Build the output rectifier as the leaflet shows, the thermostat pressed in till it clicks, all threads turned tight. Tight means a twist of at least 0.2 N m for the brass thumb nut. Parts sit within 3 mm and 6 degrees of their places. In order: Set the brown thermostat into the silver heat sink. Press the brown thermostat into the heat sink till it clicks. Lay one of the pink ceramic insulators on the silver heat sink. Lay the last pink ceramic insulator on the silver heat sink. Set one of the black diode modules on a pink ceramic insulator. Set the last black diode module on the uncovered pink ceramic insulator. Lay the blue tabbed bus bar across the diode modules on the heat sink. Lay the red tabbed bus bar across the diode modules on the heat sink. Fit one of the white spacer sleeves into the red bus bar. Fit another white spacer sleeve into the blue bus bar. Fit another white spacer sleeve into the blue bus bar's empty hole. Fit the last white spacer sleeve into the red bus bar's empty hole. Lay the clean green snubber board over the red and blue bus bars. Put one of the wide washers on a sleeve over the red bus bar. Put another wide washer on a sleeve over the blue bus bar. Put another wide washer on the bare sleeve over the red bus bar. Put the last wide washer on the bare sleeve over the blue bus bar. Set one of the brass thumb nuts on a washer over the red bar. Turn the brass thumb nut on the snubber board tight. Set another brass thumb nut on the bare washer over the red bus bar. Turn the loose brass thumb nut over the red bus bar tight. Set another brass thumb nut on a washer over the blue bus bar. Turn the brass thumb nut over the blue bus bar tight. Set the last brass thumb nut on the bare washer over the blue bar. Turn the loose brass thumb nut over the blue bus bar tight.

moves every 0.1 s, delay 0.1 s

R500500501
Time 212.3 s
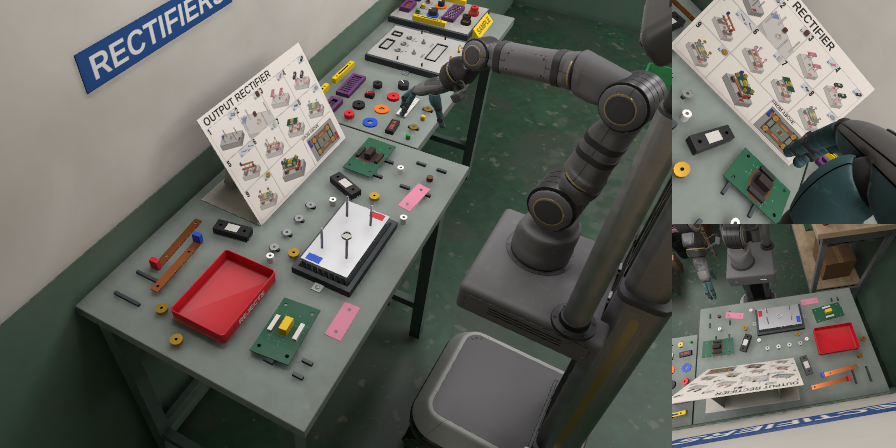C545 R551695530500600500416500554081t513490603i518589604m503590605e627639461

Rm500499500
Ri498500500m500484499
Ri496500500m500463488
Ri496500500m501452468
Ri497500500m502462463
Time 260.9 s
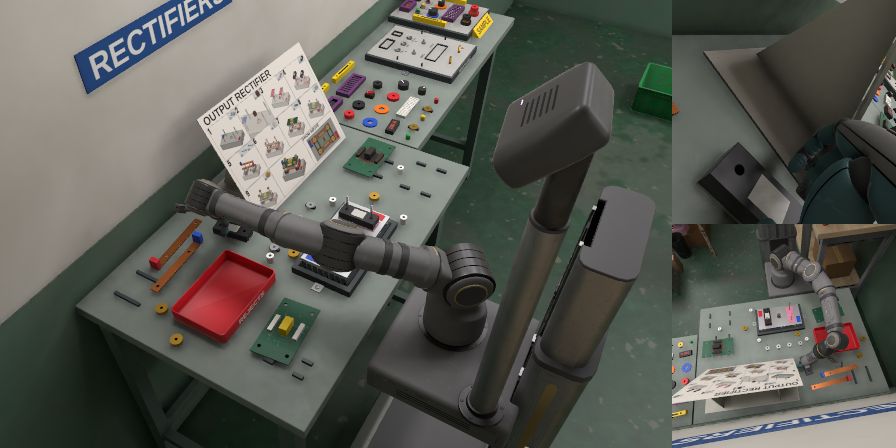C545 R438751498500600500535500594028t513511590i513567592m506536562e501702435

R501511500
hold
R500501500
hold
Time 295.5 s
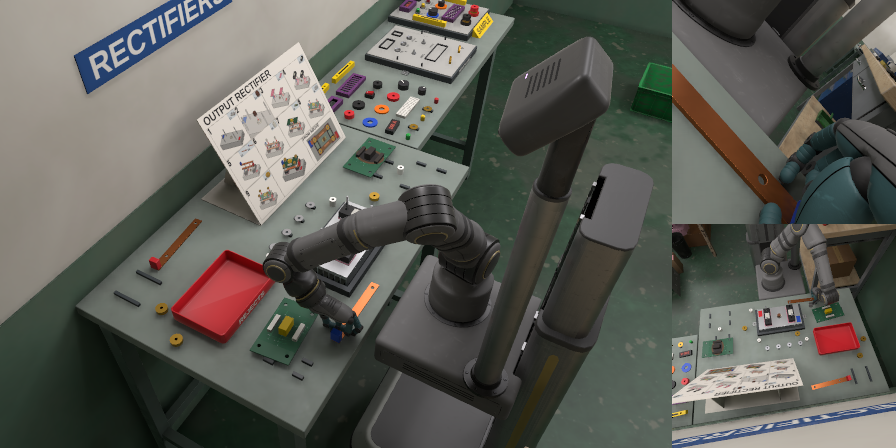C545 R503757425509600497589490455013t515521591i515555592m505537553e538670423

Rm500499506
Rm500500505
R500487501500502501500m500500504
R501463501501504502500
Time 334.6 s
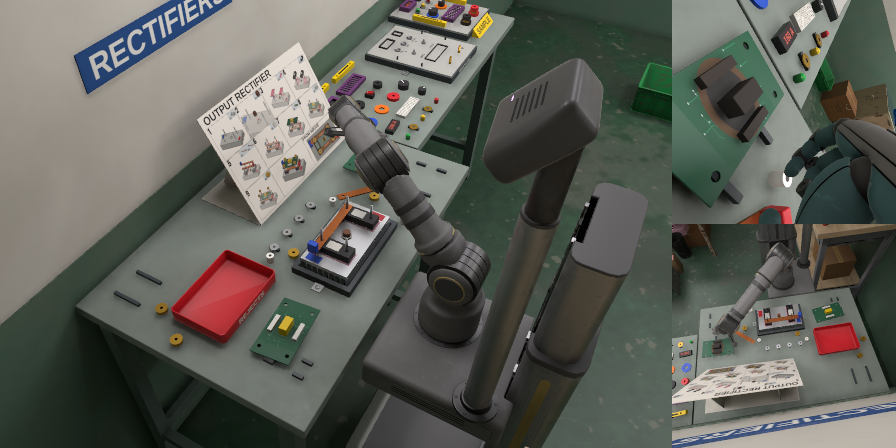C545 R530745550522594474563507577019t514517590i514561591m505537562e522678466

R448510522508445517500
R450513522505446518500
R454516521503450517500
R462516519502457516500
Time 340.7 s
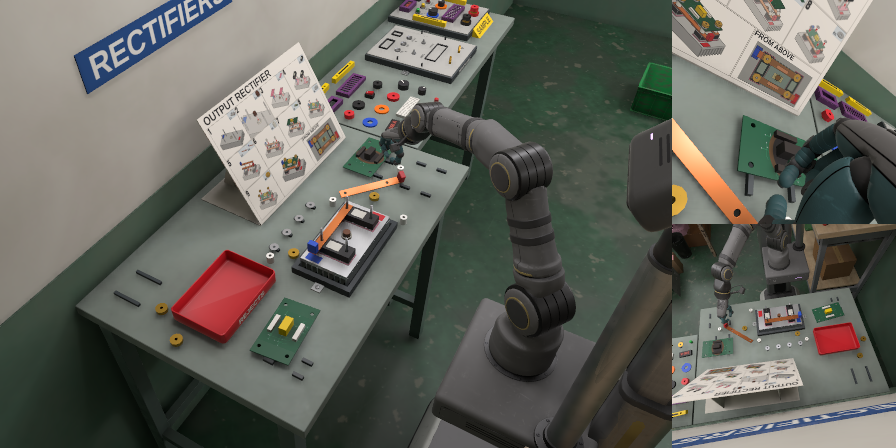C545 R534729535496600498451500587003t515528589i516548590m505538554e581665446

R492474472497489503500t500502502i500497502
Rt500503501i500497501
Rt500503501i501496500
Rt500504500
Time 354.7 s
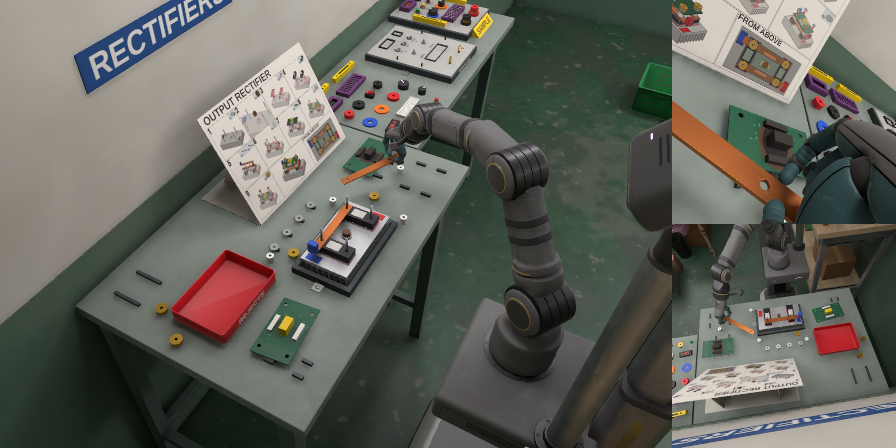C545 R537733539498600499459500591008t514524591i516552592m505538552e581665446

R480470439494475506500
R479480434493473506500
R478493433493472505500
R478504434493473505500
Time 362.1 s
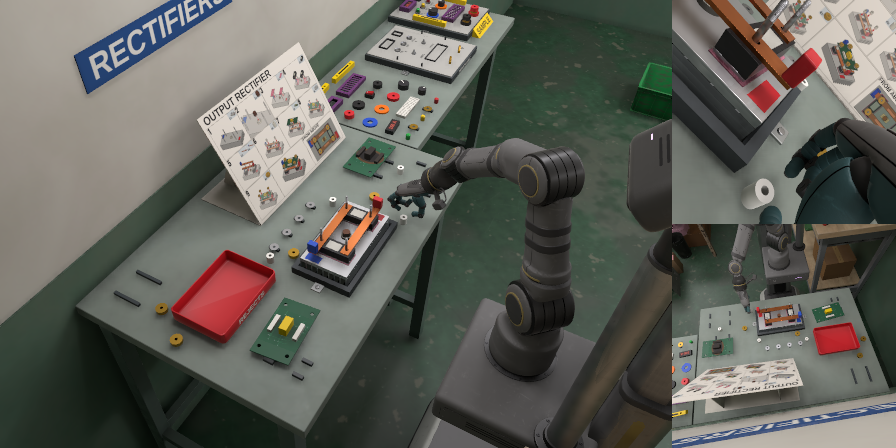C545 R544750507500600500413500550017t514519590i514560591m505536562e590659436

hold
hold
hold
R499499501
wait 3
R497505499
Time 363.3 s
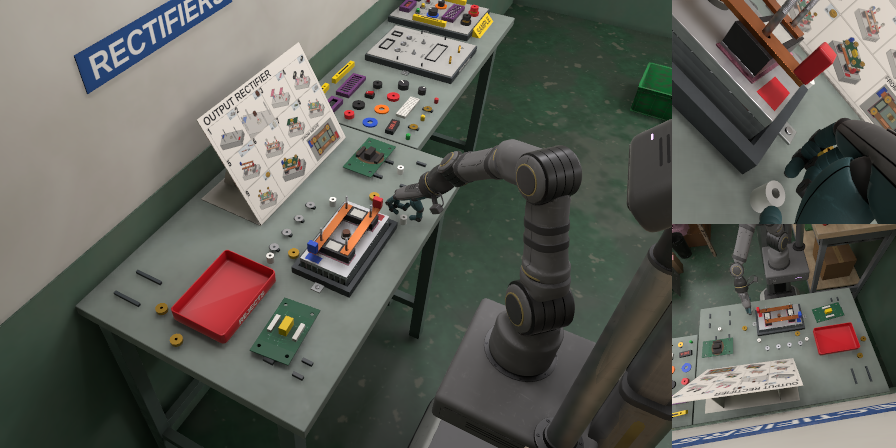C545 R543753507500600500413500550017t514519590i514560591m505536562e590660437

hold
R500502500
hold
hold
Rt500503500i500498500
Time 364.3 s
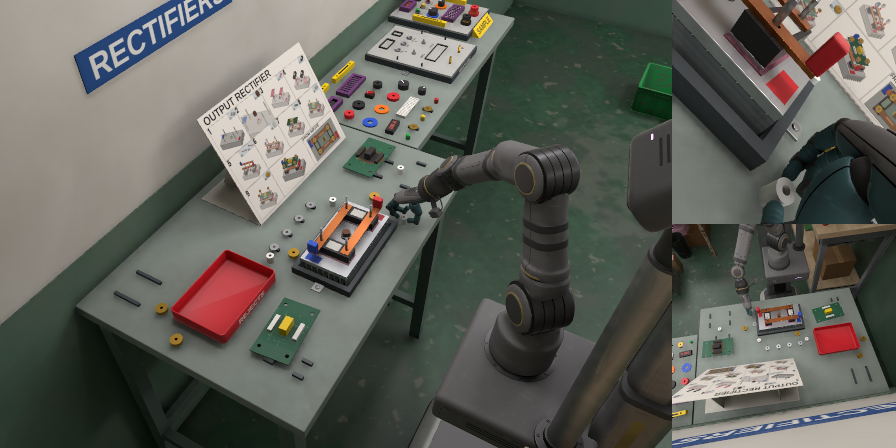C545 R543756506500600500413500550010t514523591i514556591m505536562e589661439

Rt500502500i500495500
Rt501503500i501495500
Rt500499500i500499500
Rt500501499i500498499
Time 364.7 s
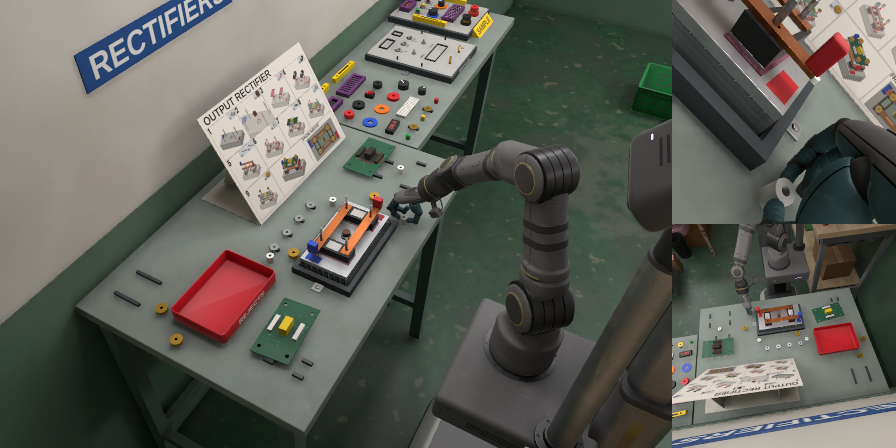C545 R543756506500600500413500550007t514525591i515552592m505536562e589661439

Rt500504498i500496498m500500498
Rt501506497i501495497m500500497
R499497500500501500500
R499480500500503500500t500506498i501494497m500500497
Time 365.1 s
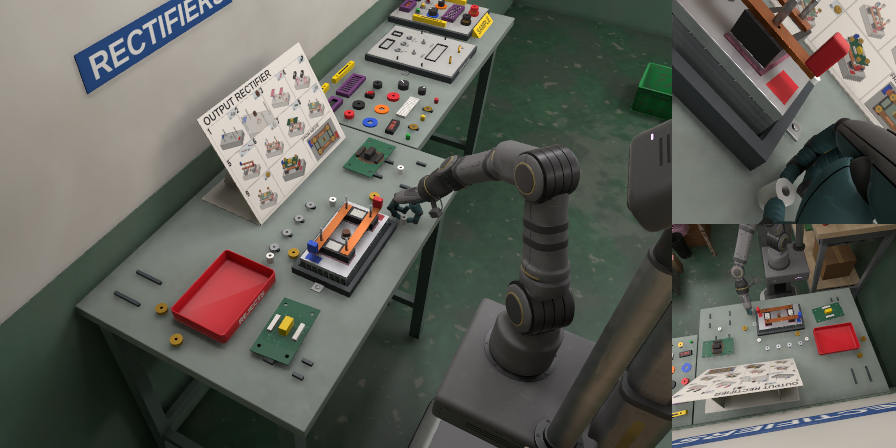C545 R543756506500600500413500550006t514525590i515551592m505536561e589661439

R497460498500506500500m500500497
R492441491500513500500
R485434482500521500500m500500497
R477439472500528500500
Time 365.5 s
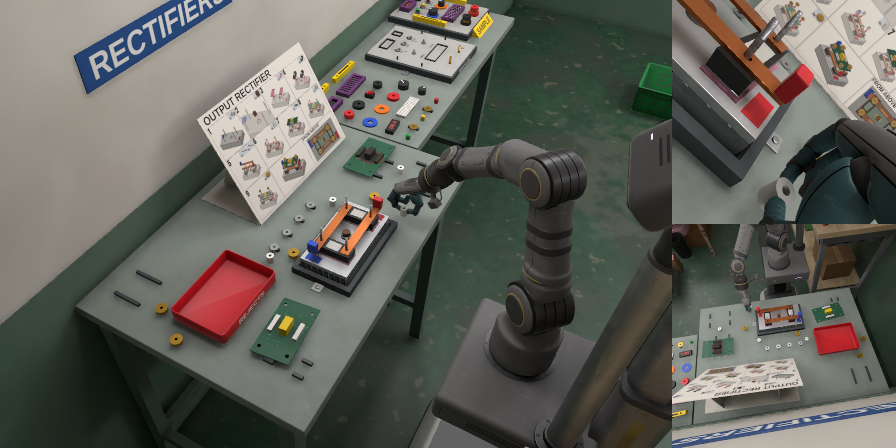C545 R542745506500600500417500555006t514526590i515551591m505536557e591658431

R471450466500532500500
R467462462500535500500m500500498
R465473459500537500500e497501471
R464480457500539500500
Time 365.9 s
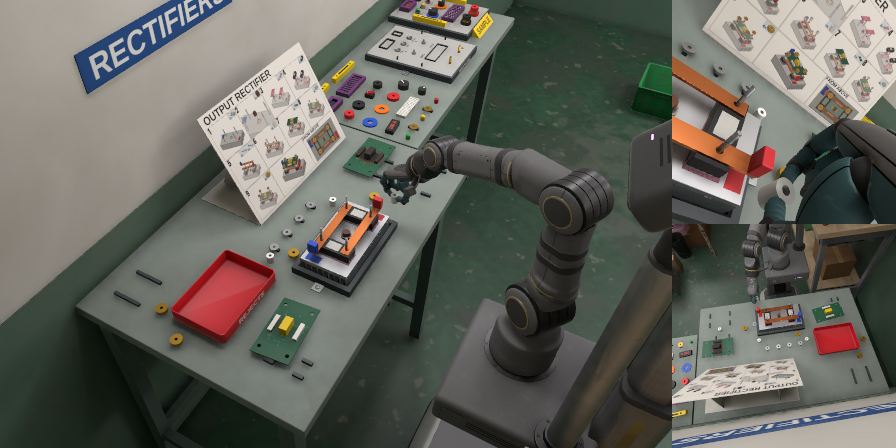C545 R533726495501600500440501580006t514526590i515551591m505536555e594656415

R460489453500543500500m500501499
R455496447500547500500
R455503448501547501500
R460510455502542501500
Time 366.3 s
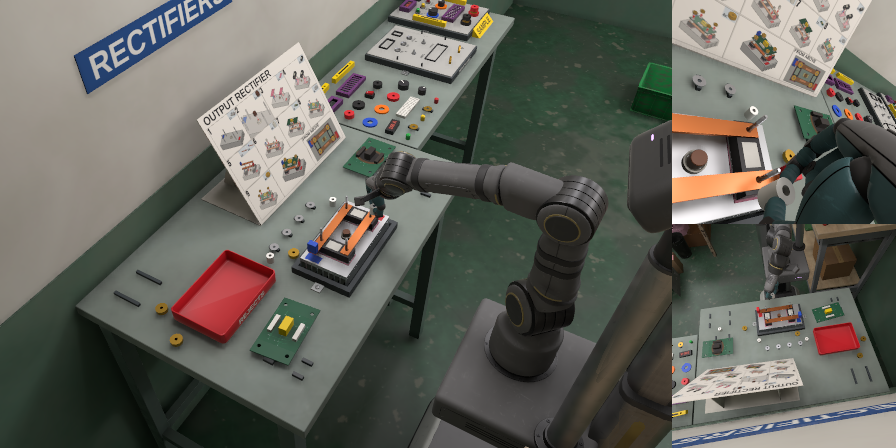C545 R522722481501600499478502597006t514526590i515551591m505537553e590656413

R473512469502531501500
R486510483
hold
hold
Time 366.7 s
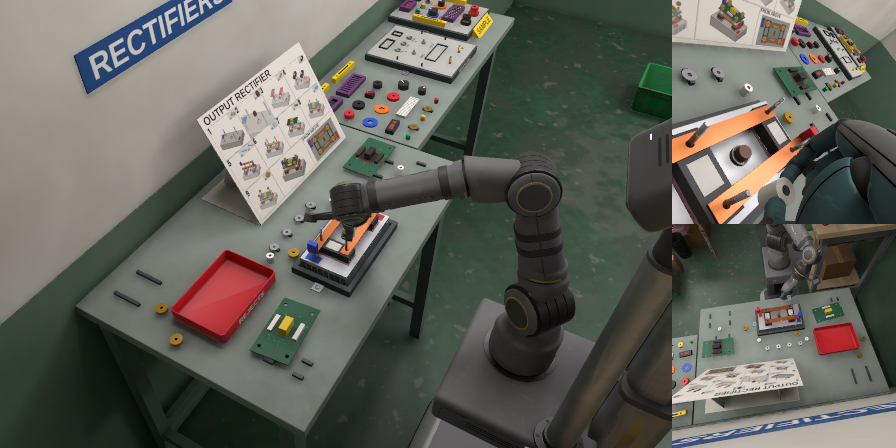C545 R508725466500600500525500597006t514526590i515551591m505537553e580660431

hold
R500500501
hold
R499500502
R496501505
R494503508
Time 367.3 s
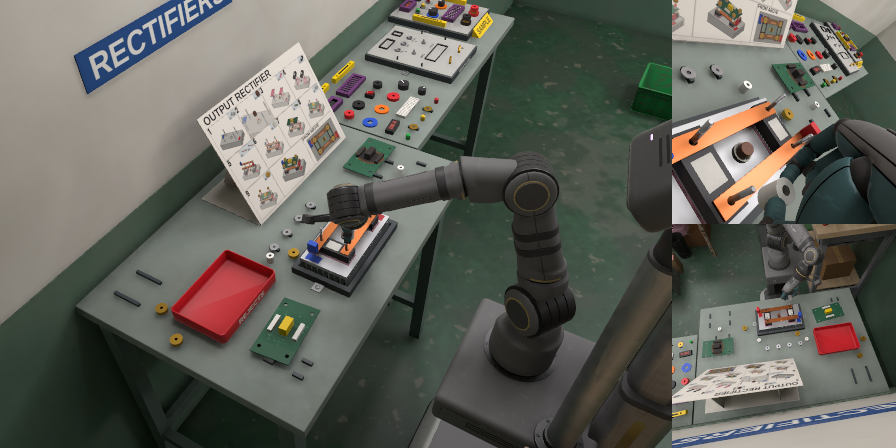C545 R508725465500600500526500597006t514526590i515551591m505537553e580660432

R494505507
R497507504
R499507502
R500507501
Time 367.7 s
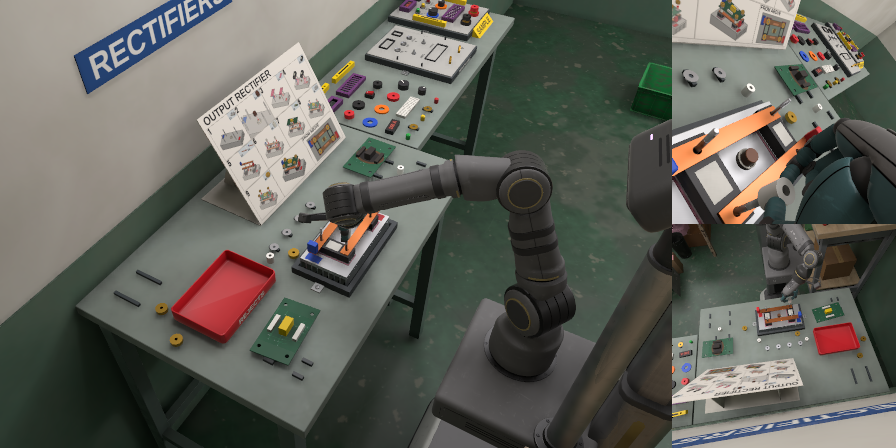C545 R506727467500600500526500597006t514526590i515551591m505537553e578661434

R500507501
R500509500
R500516500
R500522500
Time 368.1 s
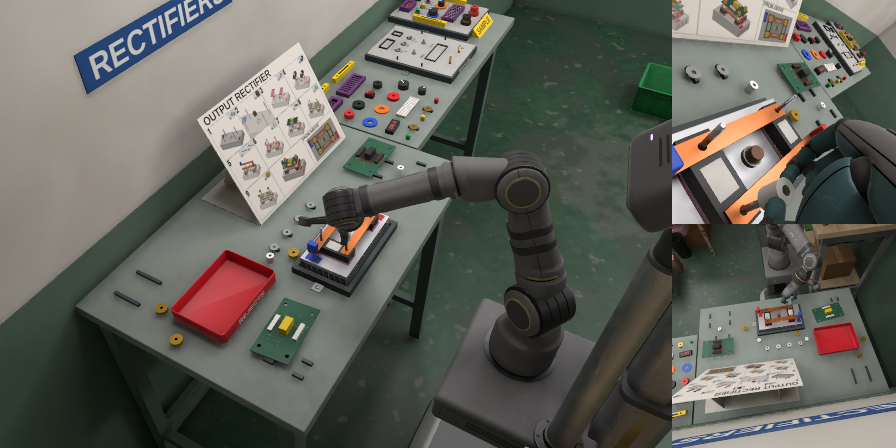C545 R506729467500600500526500597006t514526590i515551591m505537553e578662435

R500522501
R500517501
R500510501
hold
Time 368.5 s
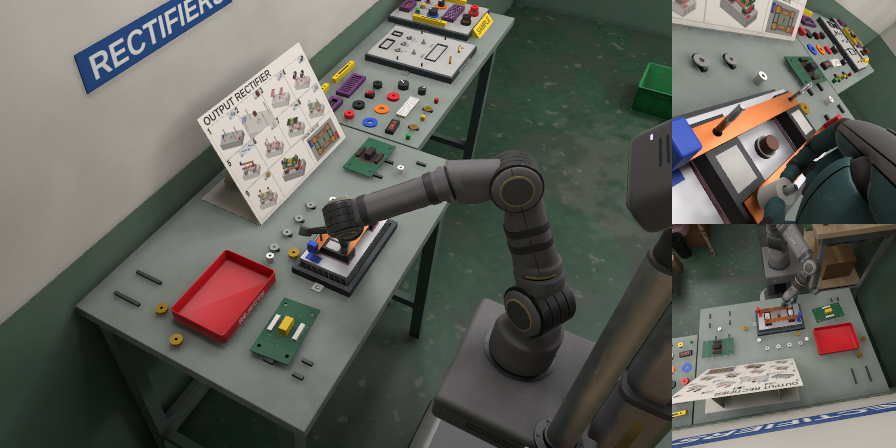C545 R506736467500600500526500597006t514526590i515551591m505537553e576663437

hold
hold
Rt500504499i501495498
Rt500501500i500499500
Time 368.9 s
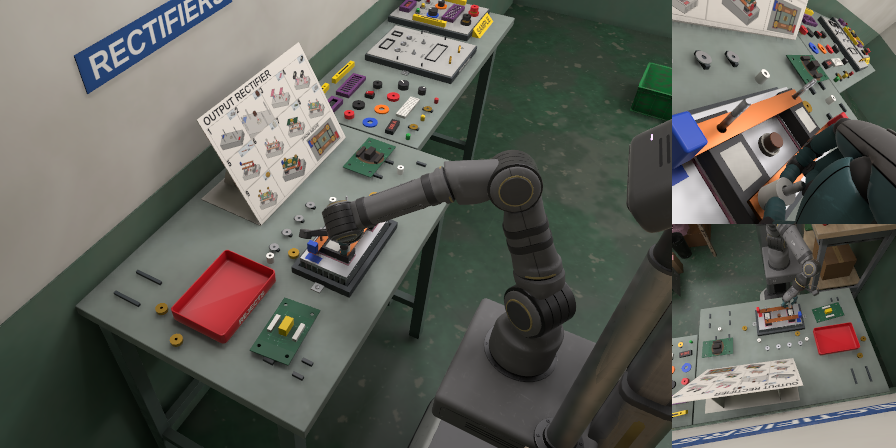C545 R506738467500600500526500597006t514526590i515551591m505537553e576663437

Rt500499500i500501500
Rt500498500i500502500
Rt500498500i500502500
Rt500497500i500503500
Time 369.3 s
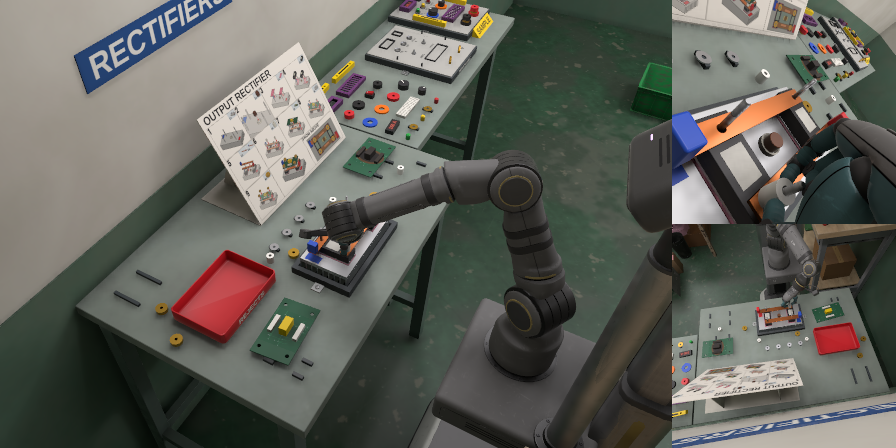C545 R506738467500600500526500597008t514524590i515552591m505537553e576663437

Rt499494500i499507500m500500502
Ri499507500m500500505
Rt500497500
Rm500500505
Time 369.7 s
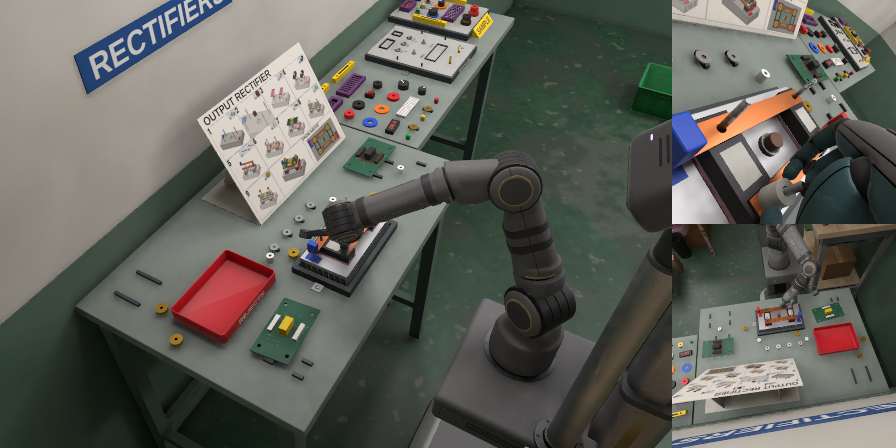C545 R506738467500600500526500597016t514519590i514558592m505537555e576663437

R498495501500499500500m500500504
R490479502500492500500m500499504e504499500
R477466505500483500500
R456467508499469500500
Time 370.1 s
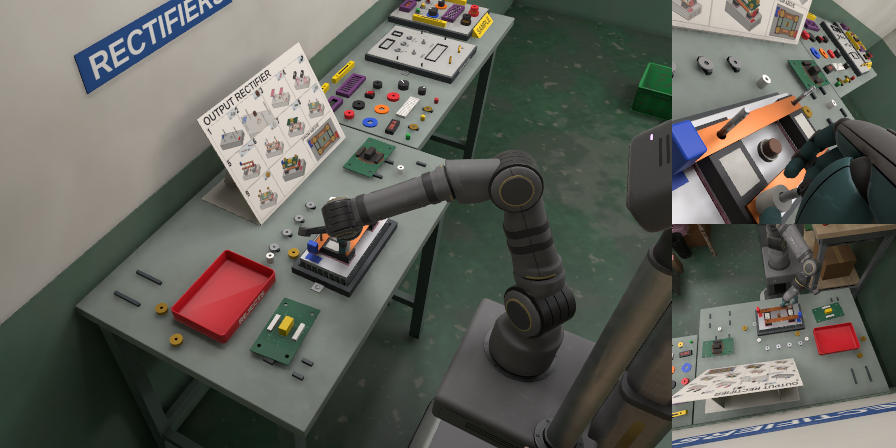C545 R506736468500600500523500597018t514518590i514560592m505537561e576663437

R437482512499458500500m500500501
R426502514500452500500
R424520515500451501500
R431538513500454501500e469539535
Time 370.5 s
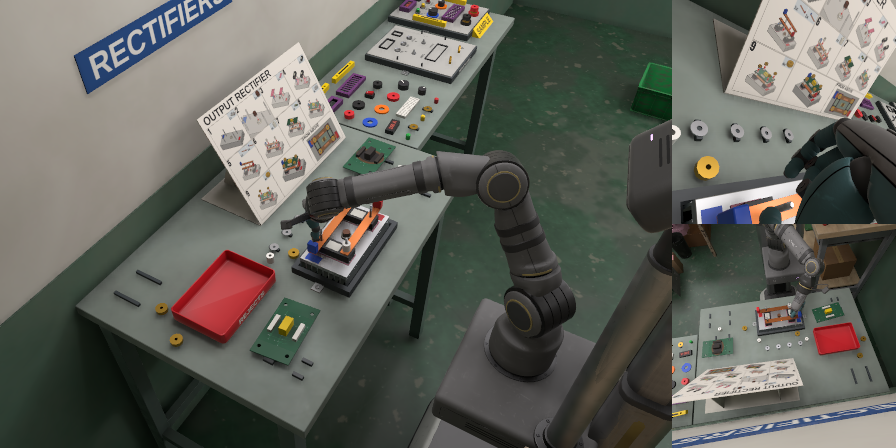C545 R484729472501600499474501597017t514518590i514560592m505536562e572667442

R441549511500459501500e471542533
R458554508500468501500e478537527
R475549505500478502500e486528519
R488533502500488502500
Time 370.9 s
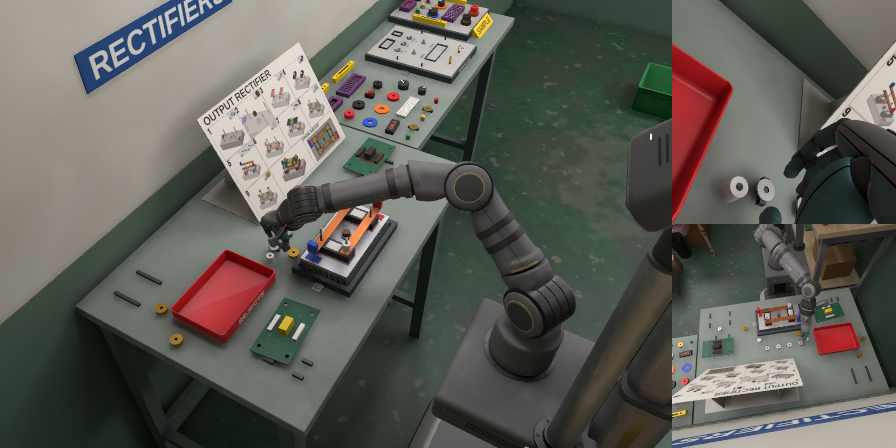C545 R465744475502600500434501575017t514518590i514560592m505536562e562680453

hold
hold
R500501500500500500500
R501500500
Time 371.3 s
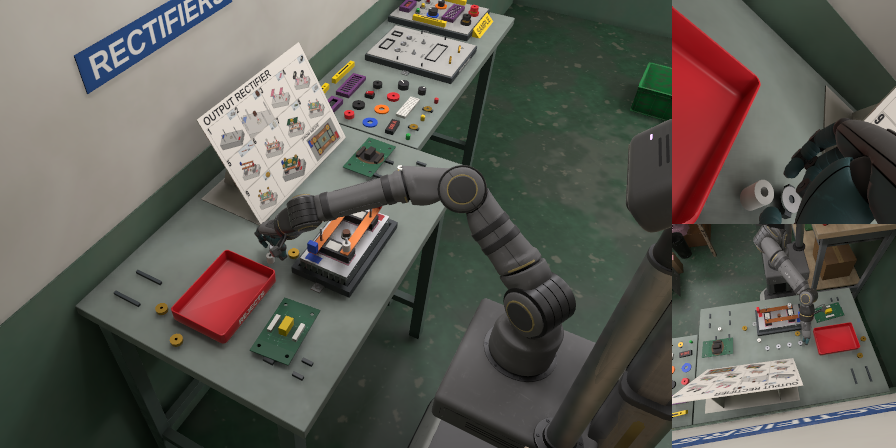C545 R463750476500600500429500570017t514518590i514560592m505536562e560684456

hold
R500501500
R498505499
R496510499
R496513499
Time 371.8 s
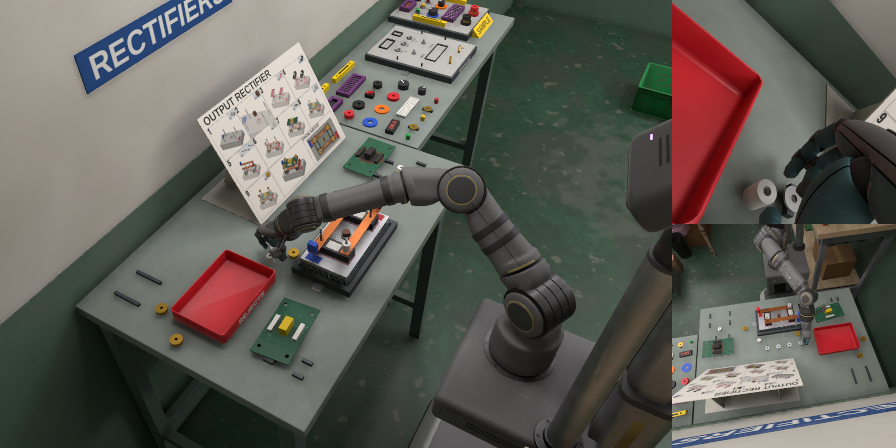C545 R463751475500600500429501571017t514518590i514560592m505536562e560685456

R498513500
hold
R500504500
hold
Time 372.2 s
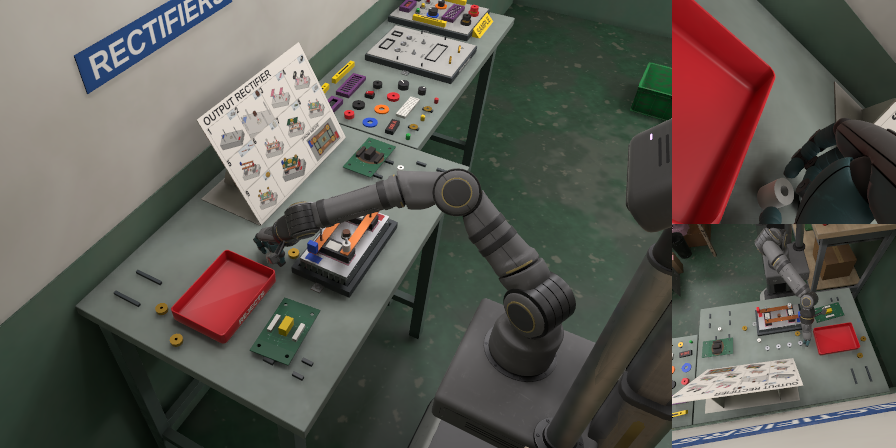C545 R462755475500600500429501571017t514518590i514560592m505536562e558686456

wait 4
R501500500
hold
hold
R501499501
hold
hold
Ri500499500
Rt500505500i500495500
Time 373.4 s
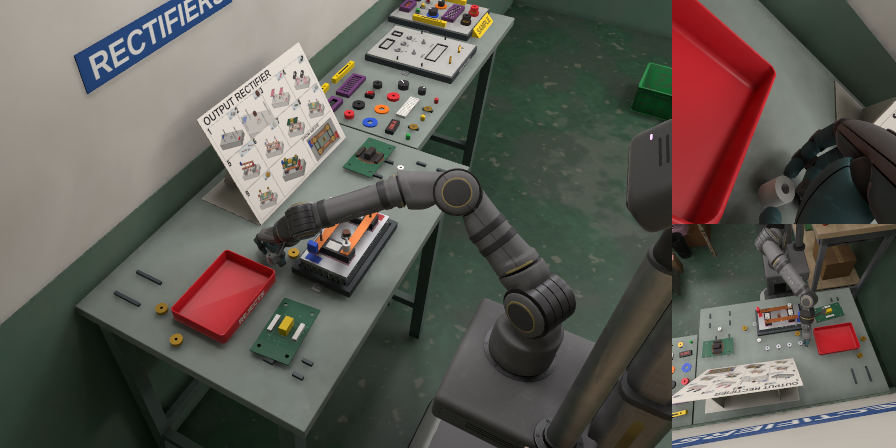C545 R462756475500600500429501571017t514518590i514560592m505536562e558686456

hold
Ri500495500
Ri500495500
Ri500495500
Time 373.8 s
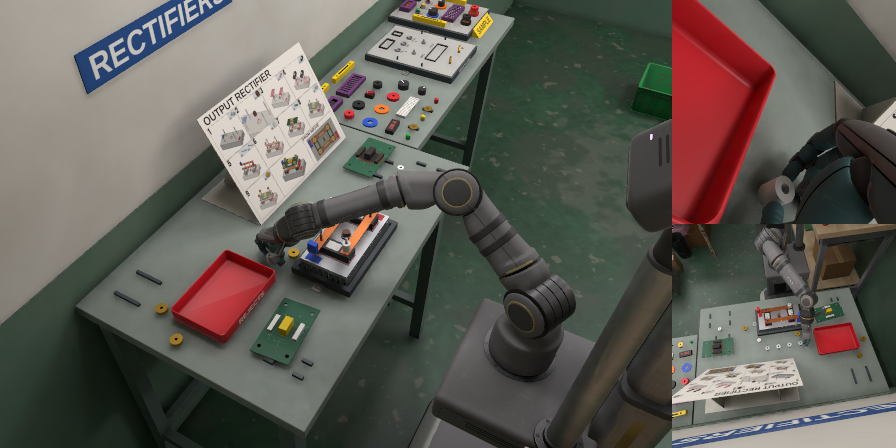C545 R462756475500600500429501571011t514523590i514555592m505536562e558686456

Rt501502500i501495500
Rt501503500i501495500
Ri501495500
Rt499500499i500498498
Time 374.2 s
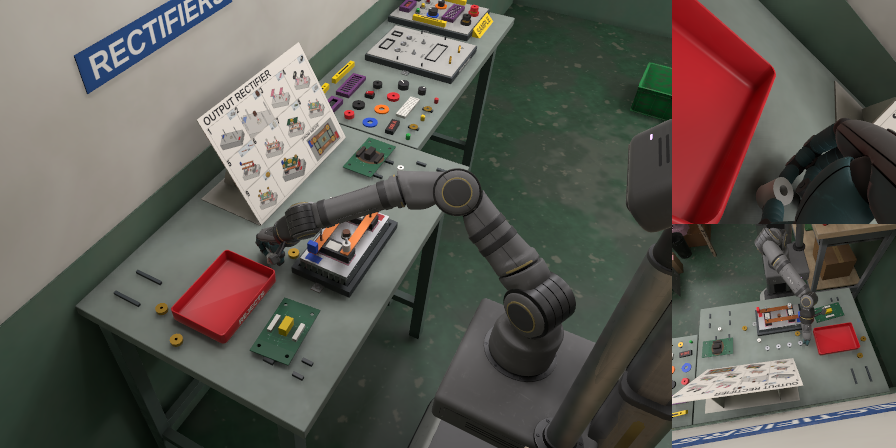C545 R462756475500600500429501571007t515525591i515551592m505536562e558686456

Rt500503498i501496497m500500498
Rt500505497i501495496m500500497
hold
R502485500500502501500t501506498i501494497m500500497
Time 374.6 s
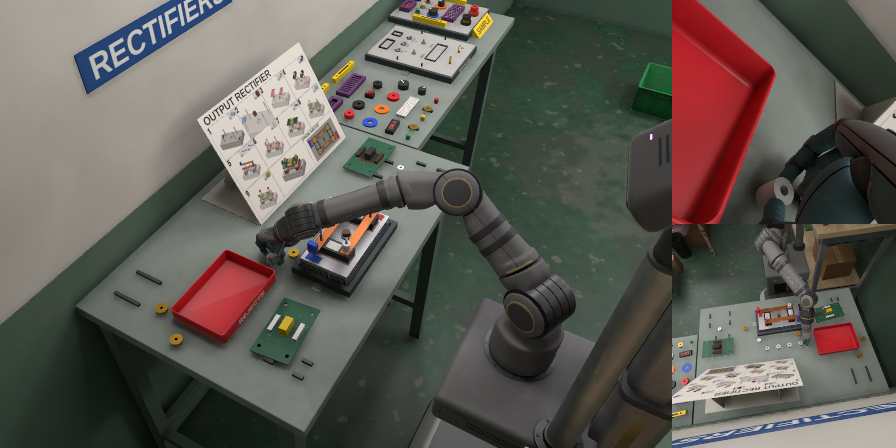C545 R462756475500600500429501571006t515525590i516550591m505536560e558686456

R505463500500505501500m500500497
R516441500500510500500
R530431500500515500500m500500497e526466485
R547434500500522500500e536459481
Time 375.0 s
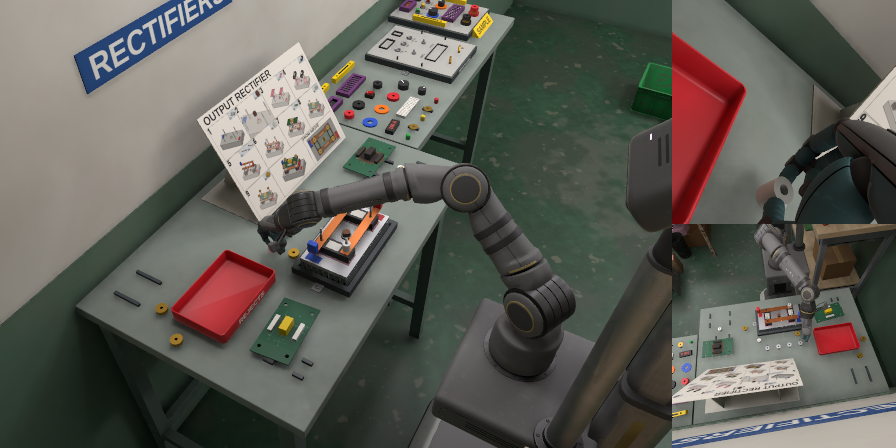C545 R465743475500600500434500576006t515525590i516550592m505536557e561682454

R563445499500527500500e544457474
R569464500500529499500m500500498
R567484500500527499500
R550497500500521499500
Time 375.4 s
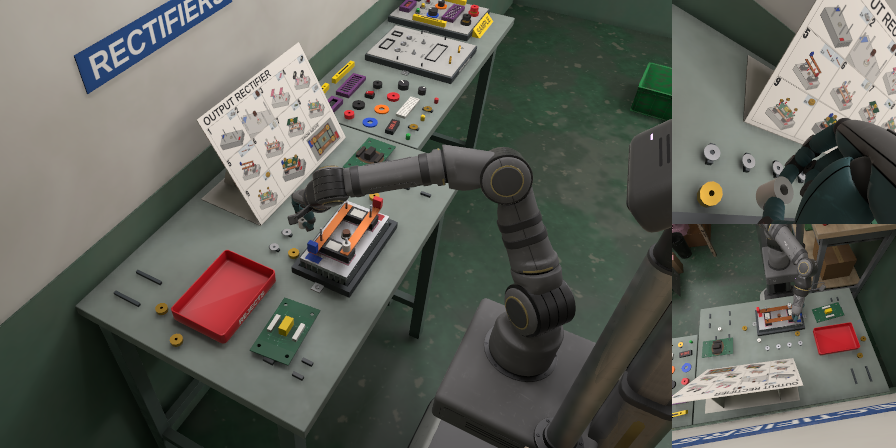C545 R485725475499600500460499592006t515525590i516550592m505537555e574668446

R528502500m500501498
hold
R502501501
hold
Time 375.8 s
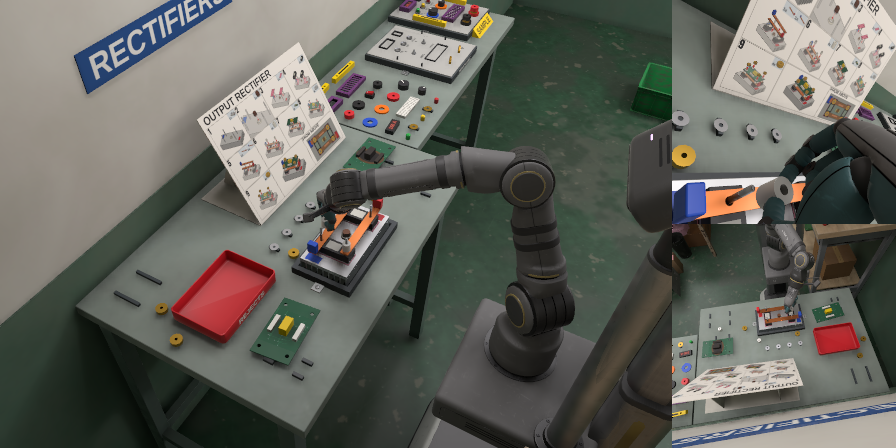C545 R495725475499600500473499596006t515525590i516550592m505537553e581662438

hold
R497500502
R493501503
R492503503
R494506502
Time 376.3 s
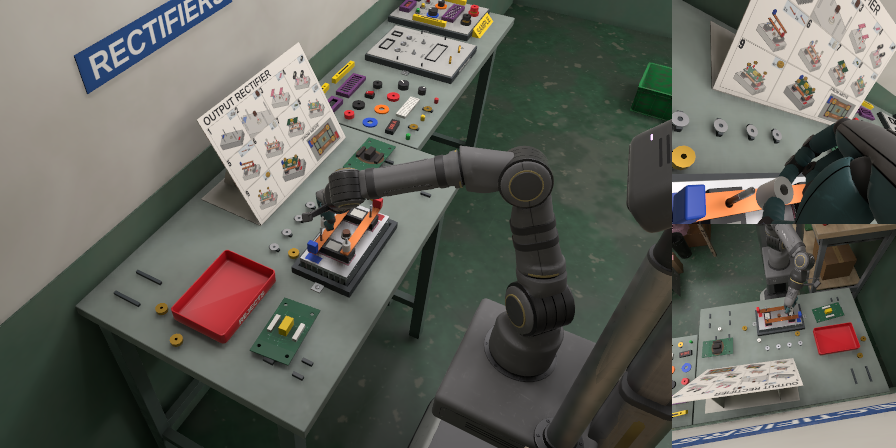C545 R494726475500600500473500596006t515525590i516550592m505538553e580663439

R497507501
R499507501
R500507501
R501507501
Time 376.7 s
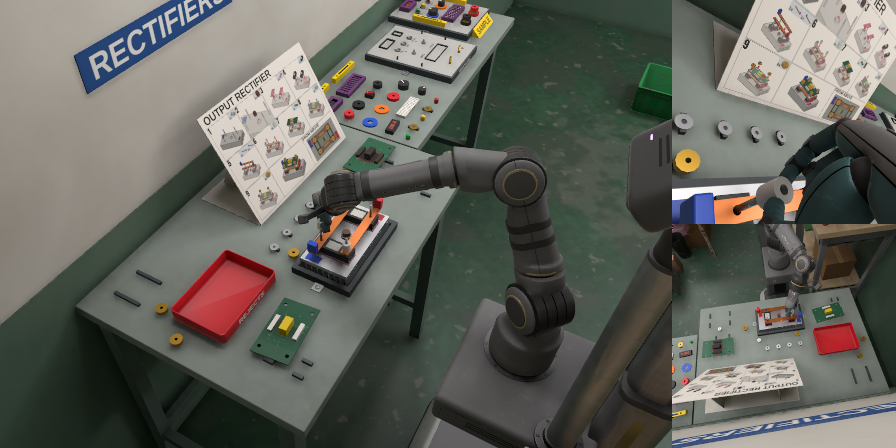C545 R493728475500600500473500596006t515525590i516550592m505538553e579664441

R500512500
R500519500
R500523500
R500521500
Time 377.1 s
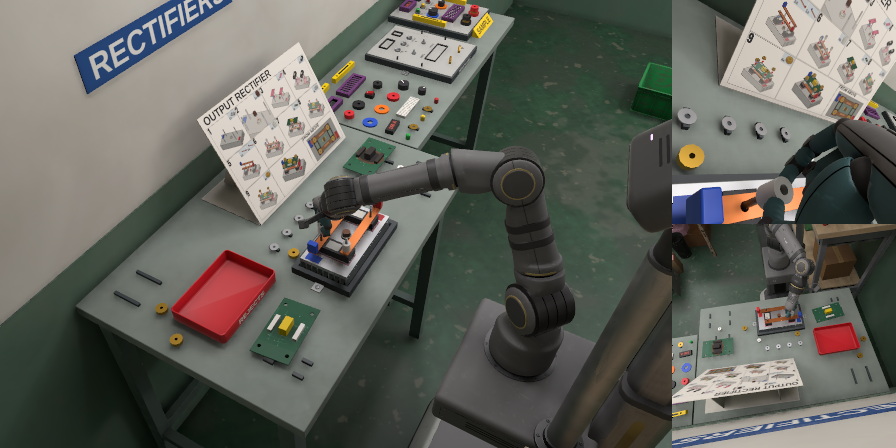C545 R493732475500600500473500596006t515525590i516550592m505538553e578664442

R500514501
hold
hold
hold
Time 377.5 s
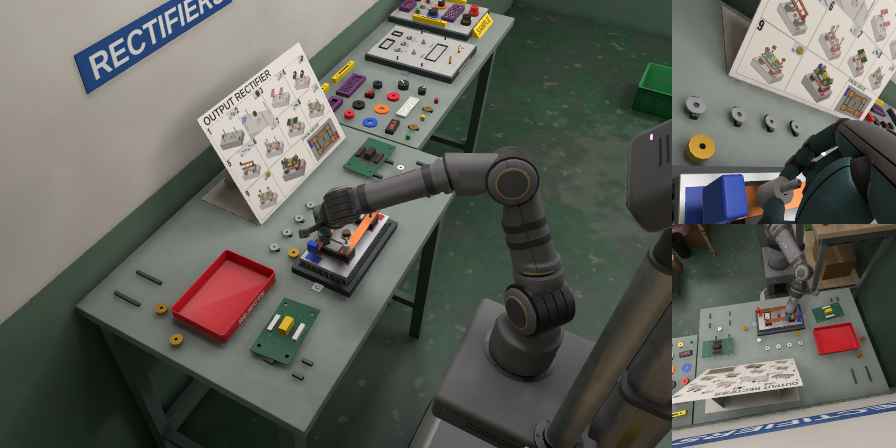C545 R493737475500600500473500596006t515525590i516550592m505538553e577665443

hold
Rt500503499i500497499
Rt500499500i500500501
R500499500i500501500
Rt500498500i500502500
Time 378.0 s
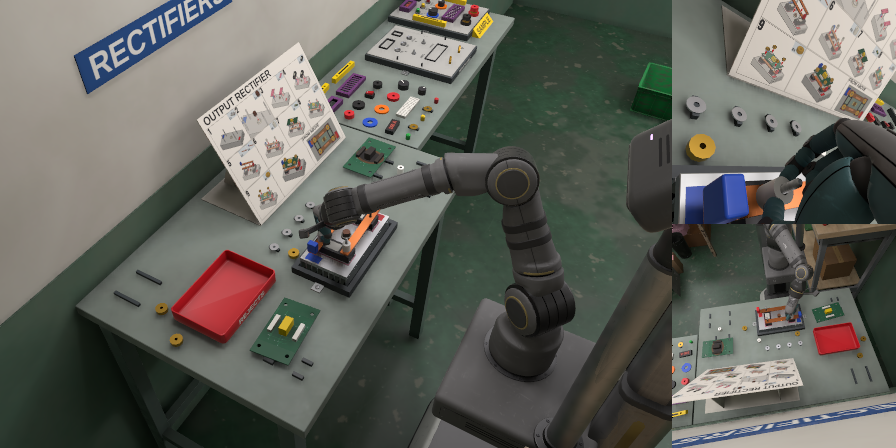C545 R493737476500600500473500596007t515525590i515551592m505538553e577665443

Rt500497500i500502499
Rt500496500i500504499
Rt499494501i499508500m500499504
Rt499496500i499507500m500500505
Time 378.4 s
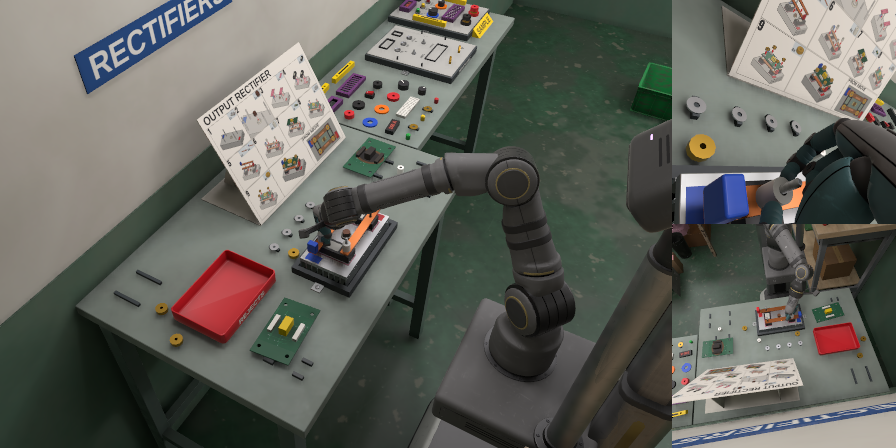C545 R493737475500600500473500596011t515522590i515553591m505538553e577665443

Rt499498500m500500506
Ri499502500m500500505
R500490501m500500505e503499501
R500476501e506497497
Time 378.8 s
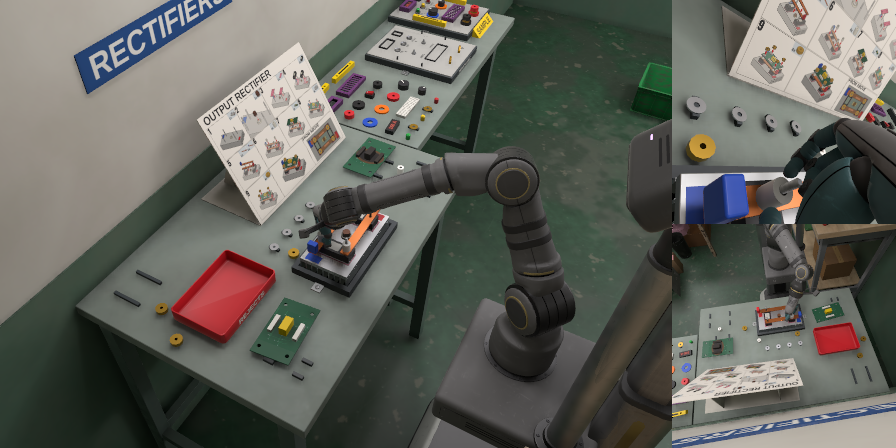C545 R493737475500600500473500596018t514518590i514560592m505537559e577665443

R502469511m500500502e508497498
R504474526500501500500e506499503
R507489545500504500500e502506514
R508505560500507500500
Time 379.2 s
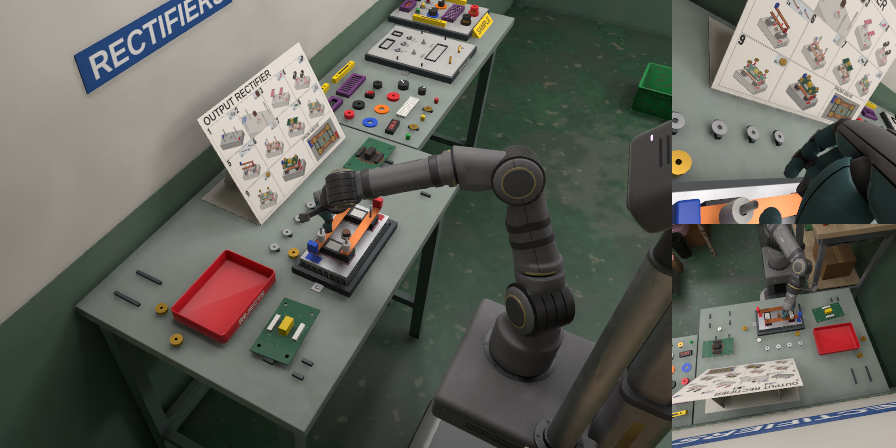C545 R494728480500600500474500597018t514518590i514560592m505537562e579664443

R510518568500513500500
R510525570500518500500
R510531568500523500500
R509536565500528500500
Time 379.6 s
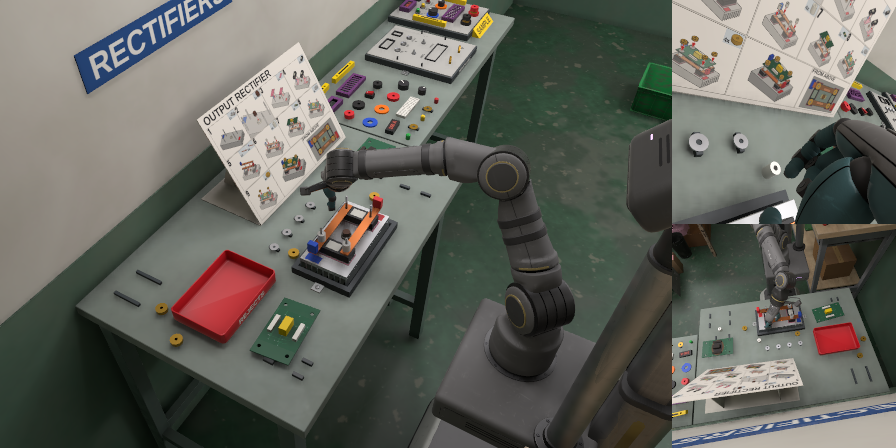C545 R497734503500600500490500599018t514518590i514560592m505537562e576670451

R508540554501528500500
R505541540501525500500e474539521
R503532524501517500500
R502519512501509500500
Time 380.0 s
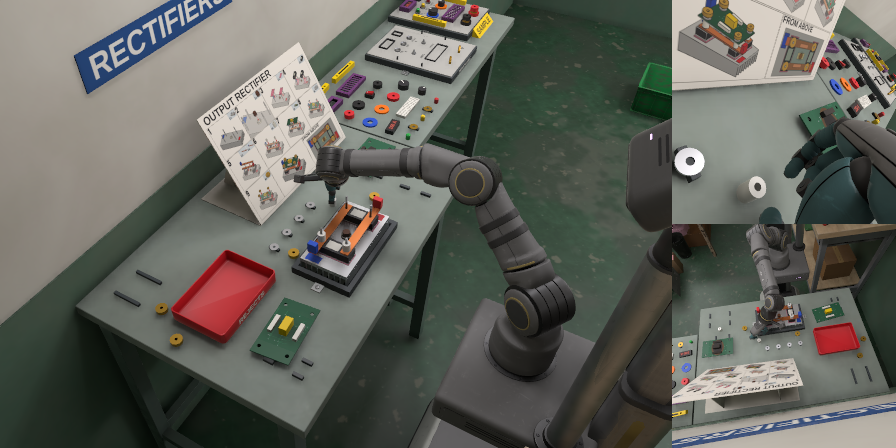C545 R500747520500600499520501598018t514518590i514560592m505537562e567683460

hold
hold
hold
R499500500
R498504501
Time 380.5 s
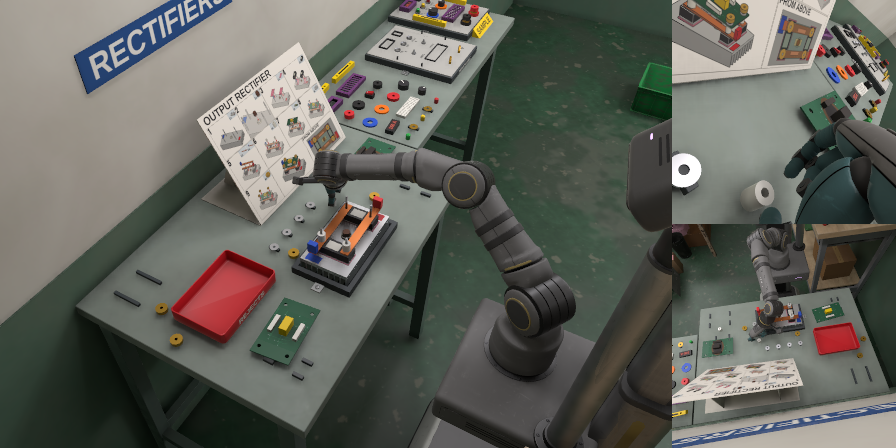C545 R500751522500600500525500597018t514518590i514560592m505537562e565687462

R497509503
R498513503
R498515501
R499510500
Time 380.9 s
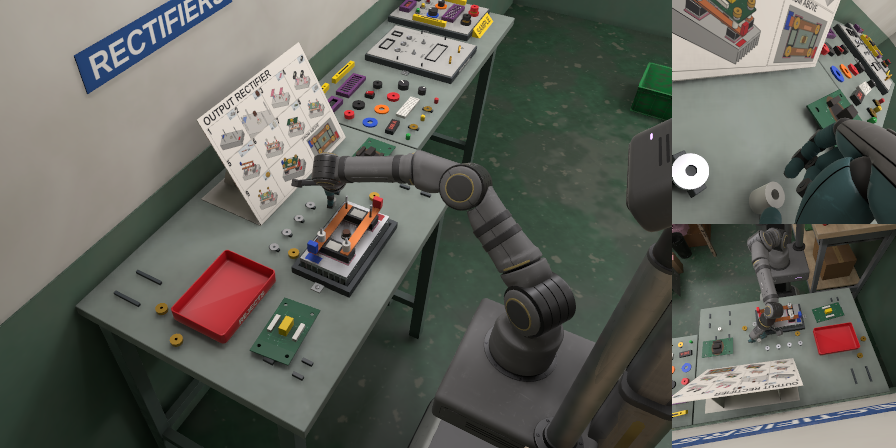C545 R499754523500600500525500597018t514518590i514560592m505537562e564689462

hold
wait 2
Rt500503500i500497500
Rt501505500i501495500
hold
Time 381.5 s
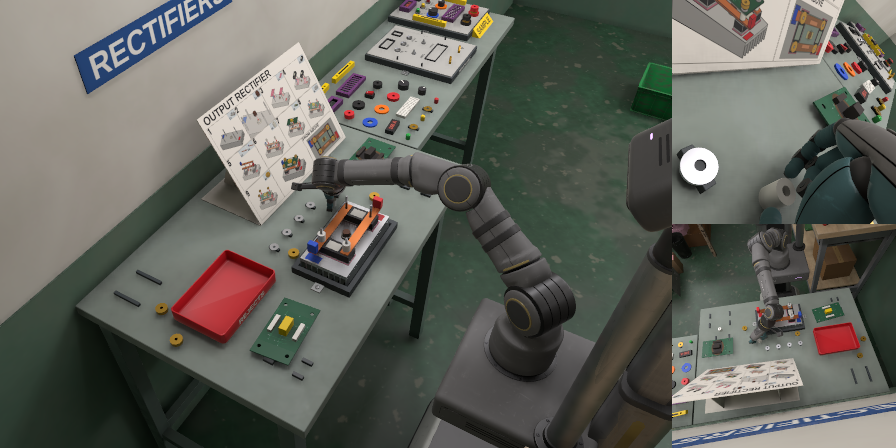C545 R499756523500600500525500597017t514519590i514560592m505537562e563690463

Rt500503500i500495500
Rt500502500i500495500
Ri501495500
Rt500502500i501495500
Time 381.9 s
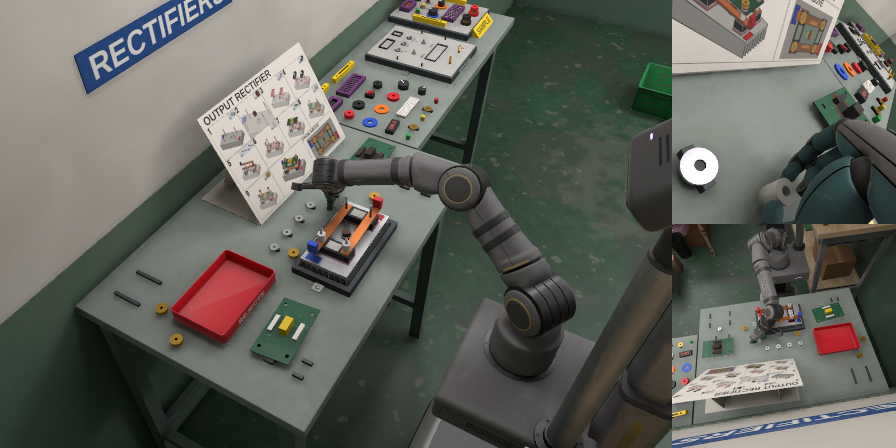C545 R499756523500600500525500597010t515523590i514555592m505537562e563690463

Rt500503500i501495500
Rt500500499i500499499
Rt500502499i500498498m500500499
Rt500504498i500496497m500500497
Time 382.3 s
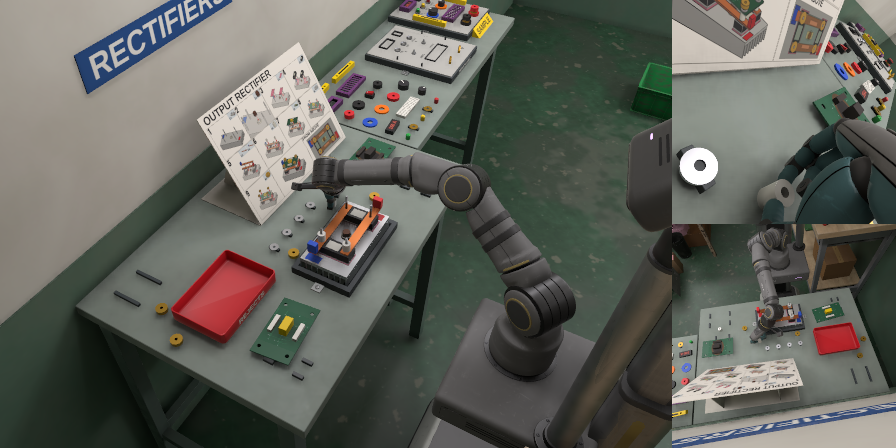C545 R499756523500600500525500597007t514524591i515550592m505537562e563690463

Rt501506498i501495497
R500497500t501506498i501494498m500500497
R501480499m500500497
R502459496
